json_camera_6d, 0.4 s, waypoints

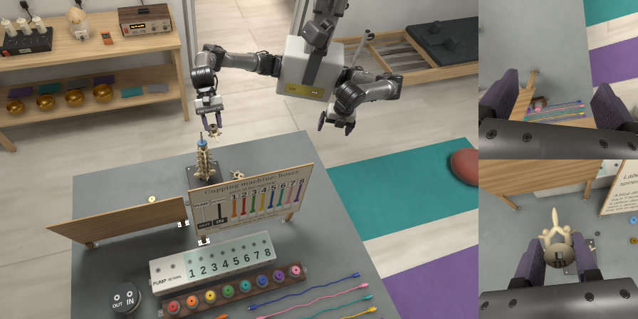R -95 -122 1074, 19 95 24, -95 24 -21, 37. L 361 -121 1133, -6 54 84, 98 18 -5, 94. Base. Camera 1258, 5 -54 -84
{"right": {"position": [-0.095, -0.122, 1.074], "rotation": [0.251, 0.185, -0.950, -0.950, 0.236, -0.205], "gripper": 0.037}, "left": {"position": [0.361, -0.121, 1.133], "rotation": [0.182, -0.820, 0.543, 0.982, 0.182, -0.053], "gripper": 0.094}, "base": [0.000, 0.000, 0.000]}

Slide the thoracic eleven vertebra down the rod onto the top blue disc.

{"right": {"position": [-0.141, -0.127, 1.081], "rotation": [0.232, 0.194, -0.953, -0.960, 0.203, -0.192], "gripper": 0.027}, "left": {"position": [0.361, -0.121, 1.133], "rotation": [0.182, -0.820, 0.543, 0.982, 0.182, -0.054], "gripper": 0.094}, "base": [0.000, 0.000, 0.000]}
